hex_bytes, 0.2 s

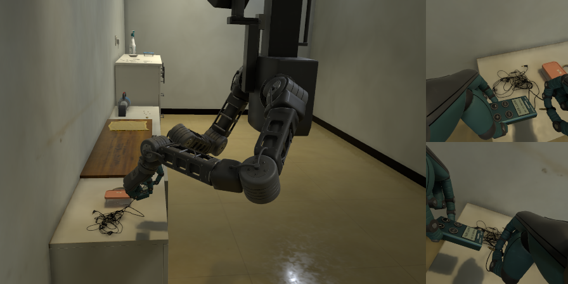R -215 568 1341, -5 98 -19, -100 -4 9, 0, tips 18 38 106, 19 54 108, 6 45 63, -10 43 56. L -220 550 1238, 21 84 50, 93 -33 16, 25, tips 14 -20 124, 14 -74 125, 6 -45 62, -10 -43 56. Base. Camera 715, 1 28 96, 100 -4 0

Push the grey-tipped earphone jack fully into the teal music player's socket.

8027F380F800800800FFF800800800800800800800800800800800800800800800800800800E48800800800800800800800800800800800800800800800
